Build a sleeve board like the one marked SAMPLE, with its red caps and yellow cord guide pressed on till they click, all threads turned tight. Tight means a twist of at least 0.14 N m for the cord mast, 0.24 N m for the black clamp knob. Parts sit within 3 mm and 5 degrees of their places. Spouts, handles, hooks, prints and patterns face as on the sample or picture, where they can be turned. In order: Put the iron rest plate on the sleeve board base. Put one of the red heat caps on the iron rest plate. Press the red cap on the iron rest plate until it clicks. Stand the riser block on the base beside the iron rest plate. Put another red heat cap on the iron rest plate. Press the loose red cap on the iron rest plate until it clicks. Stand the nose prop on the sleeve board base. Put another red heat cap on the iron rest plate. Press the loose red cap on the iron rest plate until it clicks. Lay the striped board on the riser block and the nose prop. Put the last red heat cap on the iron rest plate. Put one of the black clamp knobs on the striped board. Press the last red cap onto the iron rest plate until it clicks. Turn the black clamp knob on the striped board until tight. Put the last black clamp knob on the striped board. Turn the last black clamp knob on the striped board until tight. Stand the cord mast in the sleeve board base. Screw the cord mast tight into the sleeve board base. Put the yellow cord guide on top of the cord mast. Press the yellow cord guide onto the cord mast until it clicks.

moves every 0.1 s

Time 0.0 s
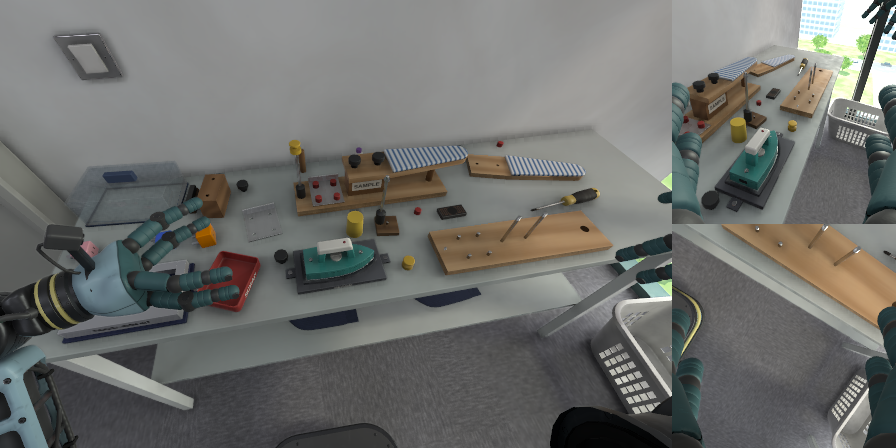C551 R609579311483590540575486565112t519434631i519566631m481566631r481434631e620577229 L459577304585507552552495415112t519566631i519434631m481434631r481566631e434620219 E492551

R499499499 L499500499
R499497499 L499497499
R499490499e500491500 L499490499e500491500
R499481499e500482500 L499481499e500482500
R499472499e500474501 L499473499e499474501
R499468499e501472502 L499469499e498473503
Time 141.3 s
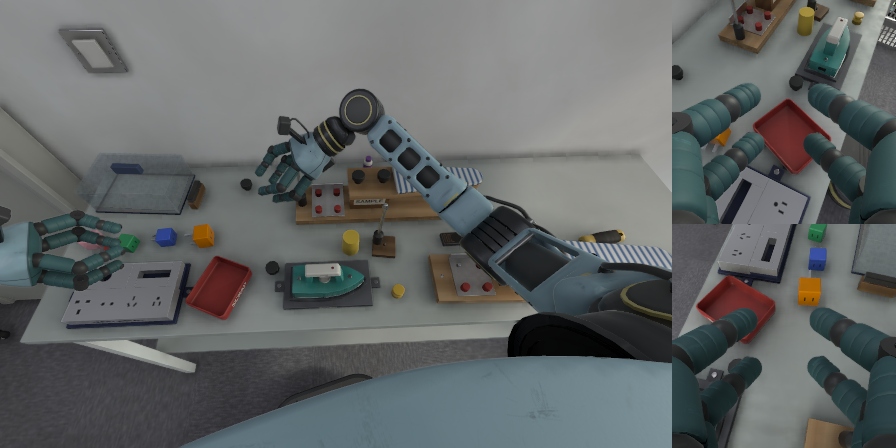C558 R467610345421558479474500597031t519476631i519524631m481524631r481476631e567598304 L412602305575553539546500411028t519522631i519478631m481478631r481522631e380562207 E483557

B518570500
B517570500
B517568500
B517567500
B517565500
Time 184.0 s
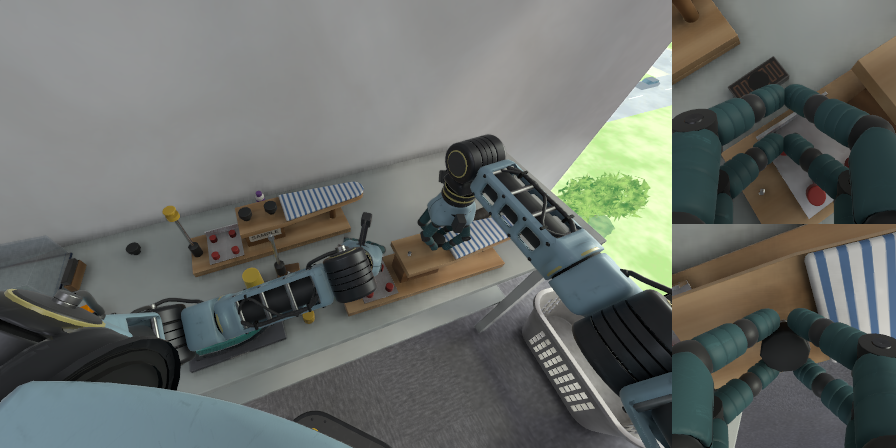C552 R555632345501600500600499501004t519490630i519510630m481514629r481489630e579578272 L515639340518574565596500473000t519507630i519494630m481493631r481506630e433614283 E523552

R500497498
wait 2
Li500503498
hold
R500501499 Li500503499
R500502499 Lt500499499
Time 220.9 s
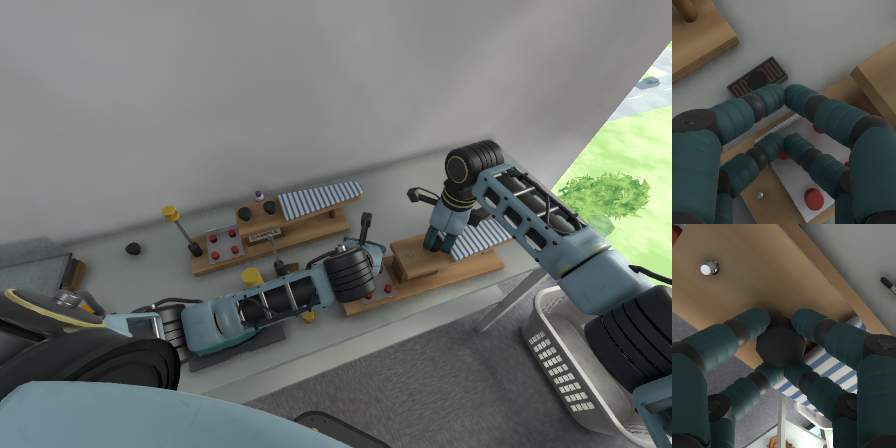C552 R555634344500600500555500584012t519484630i519512630m481505631r481494631e581576272 L515639340518573565596500473000t519507630i519494630m481494630r481507630e433614284 E523552

R497500500500571499500e495504500
R497500500500571499500
R497500501500571499500
R497500500500571499500
R498501500500571499500i500490496m500486493r500513494 Li500504499
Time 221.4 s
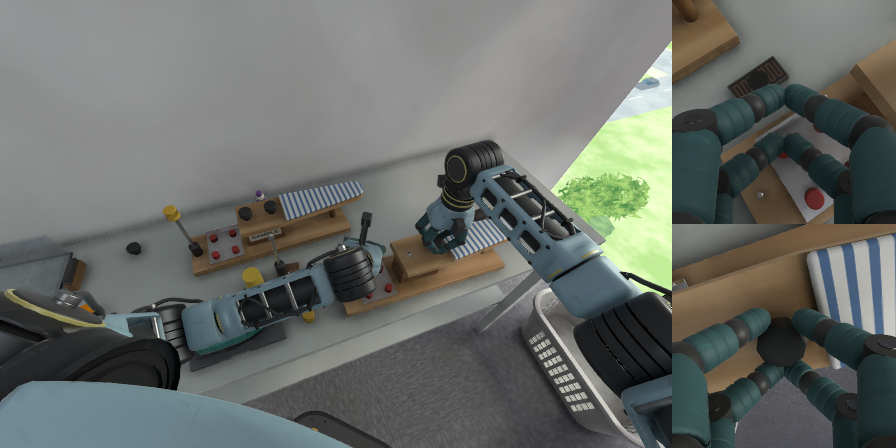C552 R555634344500600499600500492012t519484630i519513630m481506631r481494631e579579272 L515639340518573565596500473000t519507630i519494630m481493630r481506630e433614284 E523552

R498501501501570499500e495506499
R499501501501566499500
R499501501501557499500
R500501501500538500500
hold
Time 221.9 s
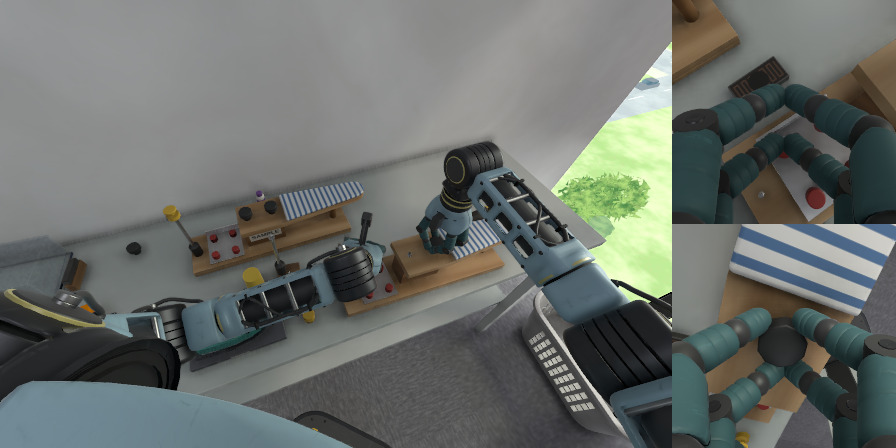C552 R555634344500600500563500423012t519485630i519513630m481506631r481494631e578582271 L515639340518574565596500473000t519507630i519494631m481493630r481506630e433614284 E523552

hold
hold
hold
R501499501501500499500t500503499i500494498m500493497r500506497 Lr500497498
R501499501501497499500t500499500i500499500m500499500r500499500
R501499501501482499500t500498500i500502500m500502500r500498500
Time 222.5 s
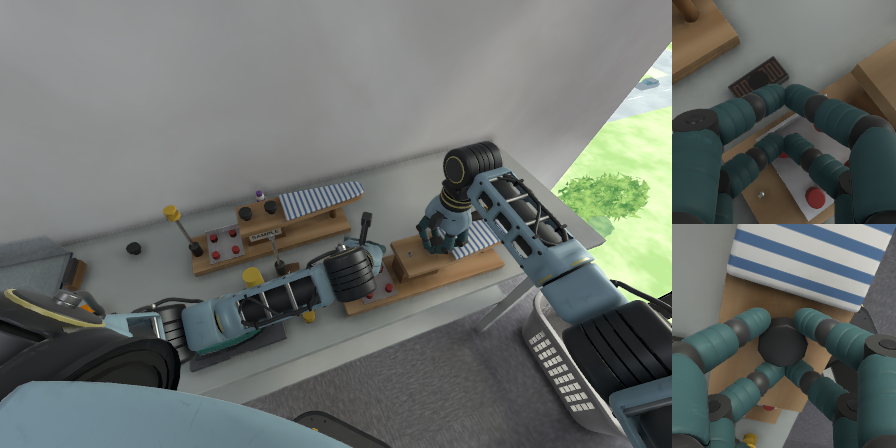C552 R555634344501600500561500420014t519484630i519514630m481507631r481493631e578582271 L515639340518573565596500473000t519507630i519494631m481494630r481507630e433614284 E523552

R501499501501463500500t500496500i500504500m500504500r500496500 Li500503498
R501499501500445501500t500494500i500506500m500512499r500488500
R502499501500435501500i500506500m500516499r500485500e505490503
R502499500500430501500t500500501m500516500r500485500
R501499499500428501500i500501500m500513499r500494500
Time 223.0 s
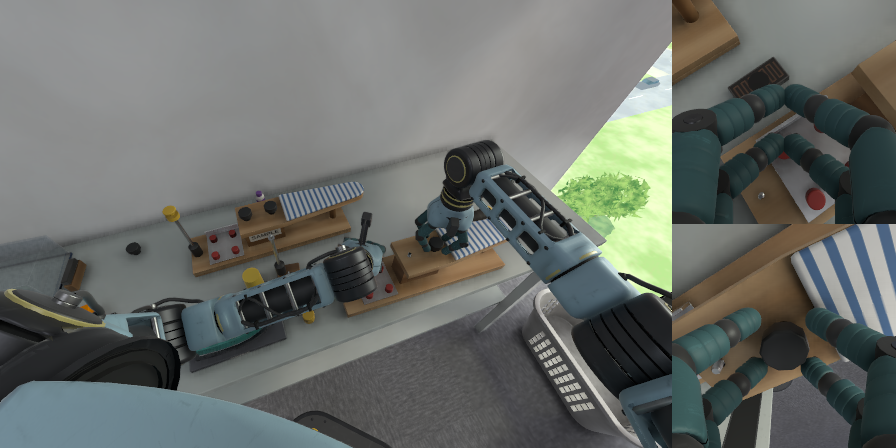C552 R555634344500600500600500493026t519479631i519521631m481521631r481479631e579579271 L515639340518574565596500473000t519507630i519494630m481494630r481507630e433614283 E523552

R500499498500428501500i500499500m500502500r500499500
R500499498500429501500m500497500r500502500
R500499499500429501500e503490502
R500499499500429501500
R500499499500429501500
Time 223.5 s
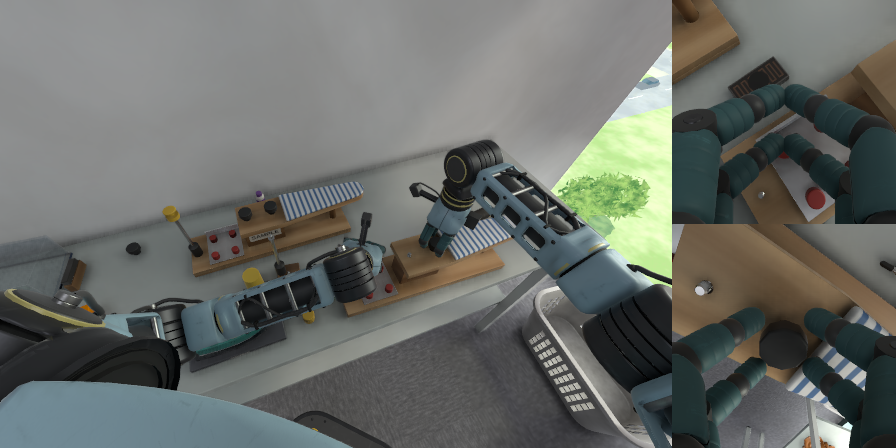C552 R555634344500600500562500579023t519481631i519520631m481521631r481480631e581576272 L515639340518574565596500473000t519507630i519494630m481494630r481507630e433614283 E523552

R500499499500429501500
R500499499500429501500
R500499499500429501500
R500499499500429501500
R500499499500429501500e500492503
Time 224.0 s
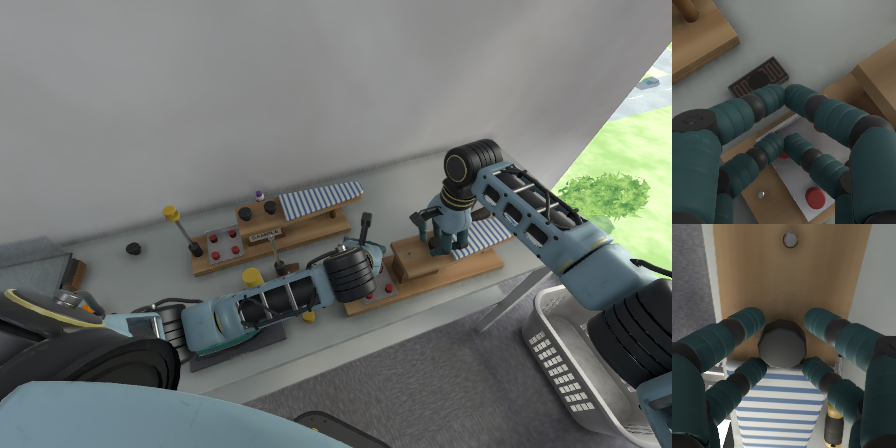C552 R555634344500600499451501587023t519481631i519520631m481520631r481480631e581574273 L515639340518574565596500473000t519507630i519494630m481494630r481507630e433614283 E523552

R500499499500429501500
R500499499500429500500
R500499498500428500500
R500499498500428500500
R500499499500429501500
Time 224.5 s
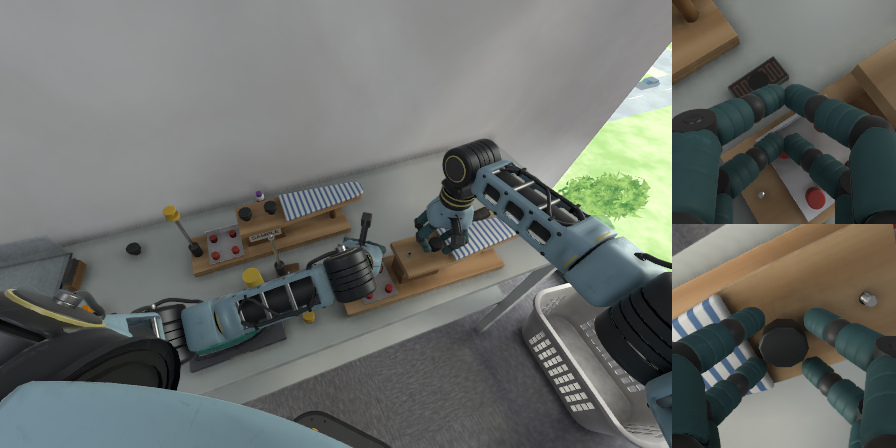C552 R555634344501600499400501498023t519481631i519520631m481520631r481480631e582572273 L515639340518574565596500473000t519507630i519494630m481494630r481507630e433614283 E523552

R500499499500429501500e500494502
R500500499500429501500
R500499499500430500500
R500500498500435500500
R500499498500443500500t500506500i500496501m500496501r500504501
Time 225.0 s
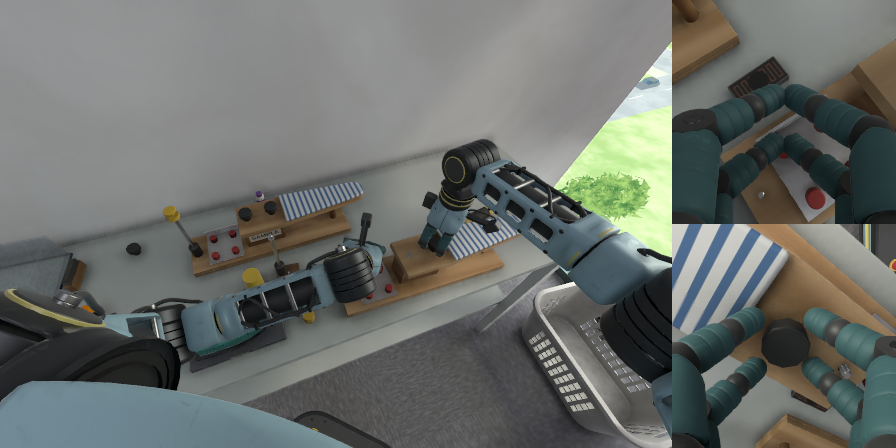C552 R555635344501600500451500413023t519481631i519520631m481520631r481480631e582570273 L515639340518574565596500473000t519507630i519494630m481494630r481507630e433614283 E523552

R500500498500462500500
R500500499500484500500i500496500m500496500r500505500
R500500499500513500500t499506500i500495500m500494500r500506500
R500500499501537500500t499506500i500494500m500494500r500506500e499499502
R500500498501556500500t500506500r500506500
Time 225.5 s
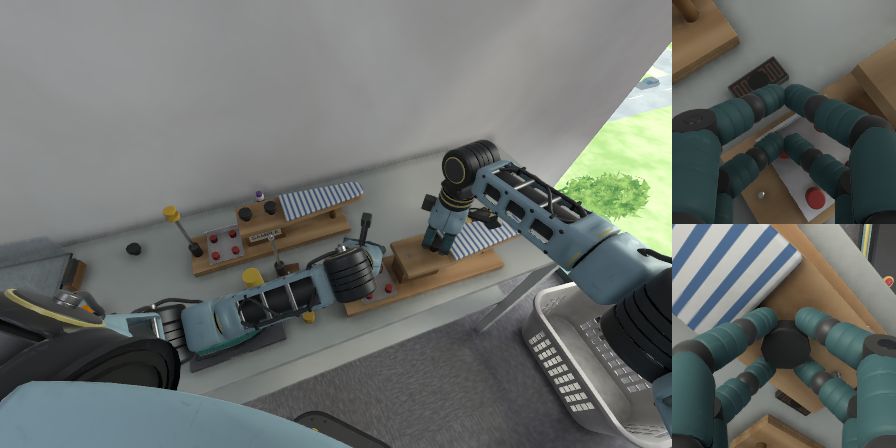C552 R555635344501600500449501414010t518489632i519514632m481514632r481487631e582570273 L515639340518574565596500473000t519507630i519494630m481494630r481507630e433614283 E523552

R500500498500566500500t500500499i500501500m500500499r500506500 Lr500496499
R499500499500570500500t500503499i500497499m500497499r500502499
R499500499500572499500t500507497i500492497m500492497r500506497
R499500499500573499500t500511496i500487495m500487495r500510495
R499500499500572499500t500512495i500485494m500485494r500514494e496503500
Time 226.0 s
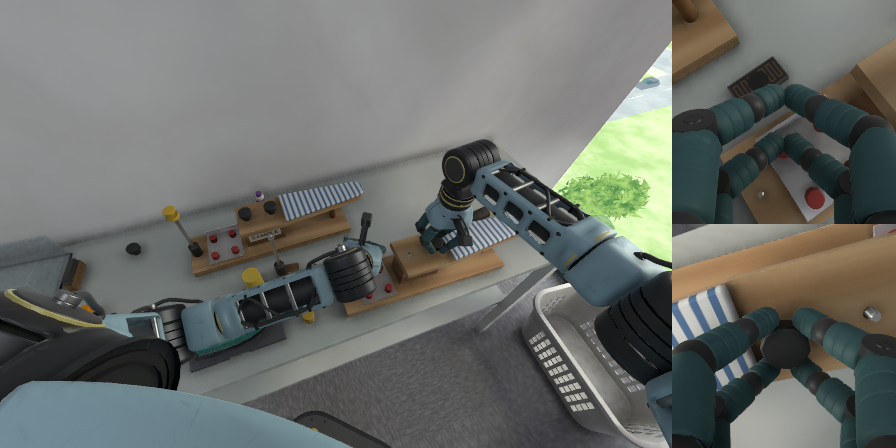C552 R555635344501600499400501503007t519490632i519513631m481511631r481490631e582572273 L515639340518574565596500473000t519507630i519494630m481493630r481507630e433614283 E523552

R499500499500567500500r500513494
R499499499500558500500
R499499499500538500500
R499499499500519500500
hold
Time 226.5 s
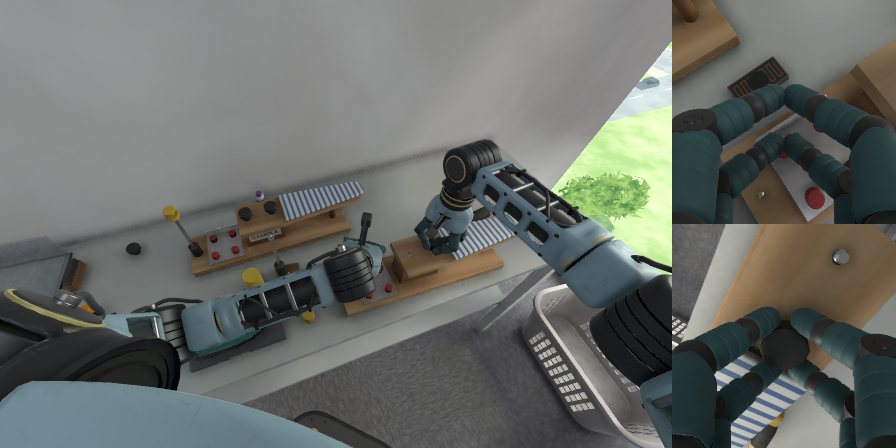C552 R555635344500600499422501563006t519490631i519512631m481510631r481491631e581573273 L515639340518574565596500473000t519507630i519494630m481493630r481507630e433614283 E523552

hold
hold
R499499499501524500500
R499499499501548499500
R499500499500567499500e498503499
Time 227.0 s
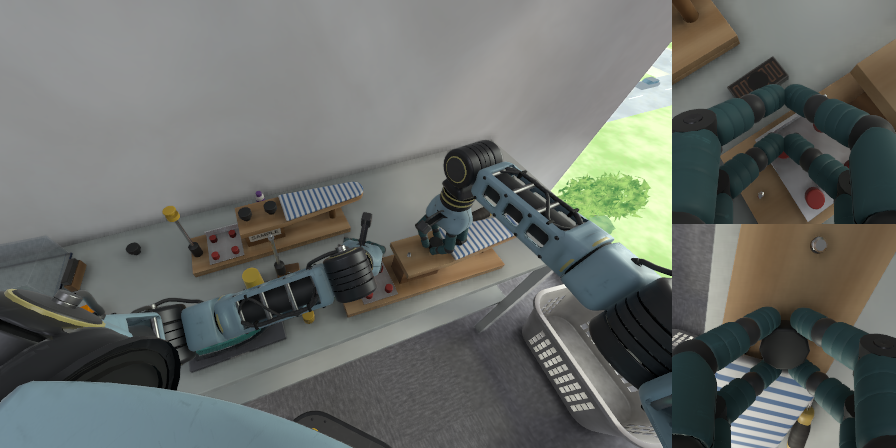C552 R555635344500600499448501585005t519490631i519512631m481510631r481491631e581574273 L515639340518574565596500473000t519507630i519494630m481493630r481507630e433614283 E523552

R499500499500568499500
R499499500500549500500
hold
Li500504499
hold
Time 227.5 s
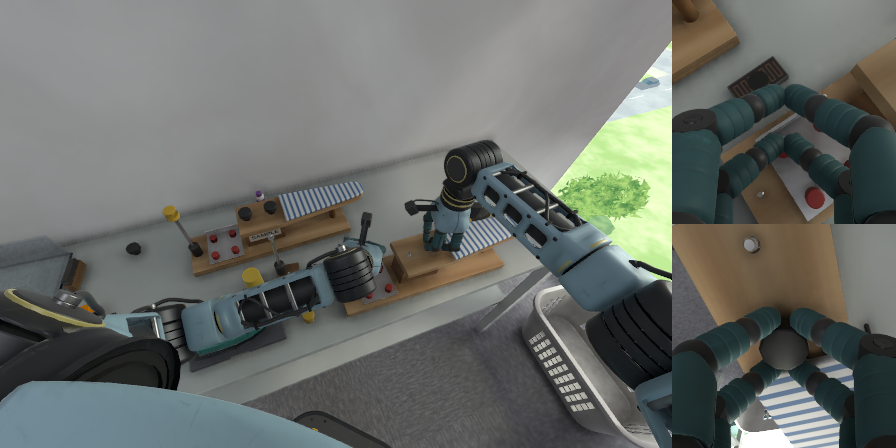C552 R555635344499600499499501600005t519490631i519512631m481510630r481490631e581575273 L515639340518574565596500473000t519507630i519494630m481493630r481507630e433614284 E523552

Lr500497498
R499499499500504500500
R499500499500524499500
R499500499500547499500 Lr500497499
R499500500500564499500
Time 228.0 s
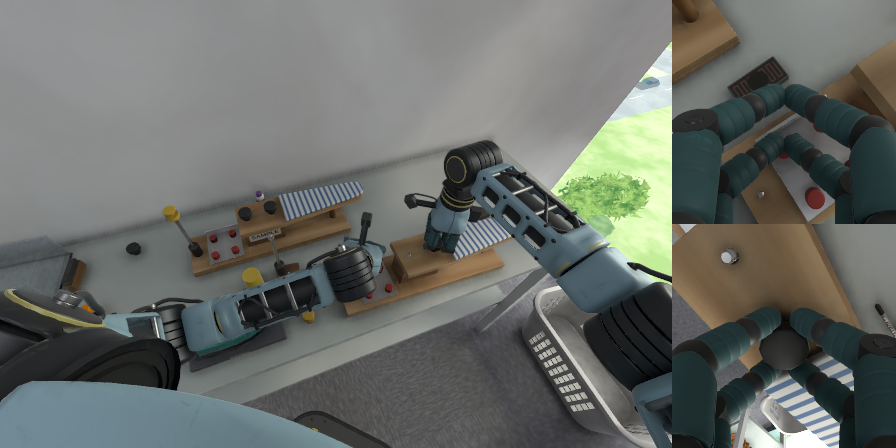C552 R555635344500600499532501595005t519491631i519512631m481510630r481491631e581576272 L515639340518574565596500473000t519507630i519494630m481494630r481507630e433614284 E523552

R500500500501567499500e498504499
R500500500501549499500
hold
R500499500500508500500
hold
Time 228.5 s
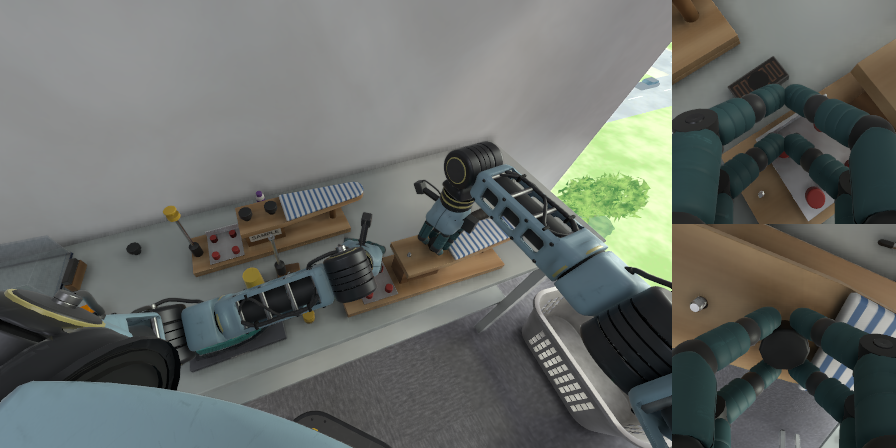C552 R555635345500600500577500564005t519491631i519511631m481510630r481490631e580577272 L515639340518574565596500473000t519507630i519494630m481494630r481507630e433614284 E523552

hold
R500500500500524500500
R500500500500548499500
R500500499500567499500
R500500499500567499500
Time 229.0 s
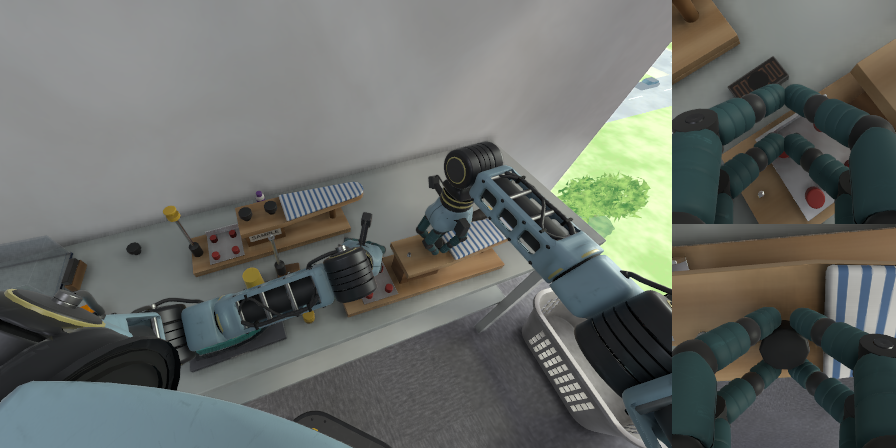C552 R555635344500600500599500514005t519491631i519512631m481510631r481491631e580579272 L515639340518574565596500473000t519507630i519494630m481494630r481507630e433614284 E523552

R500500499500548499500
R500500499500525499500 Li500503498
hold
hold
Li500503499r500496499
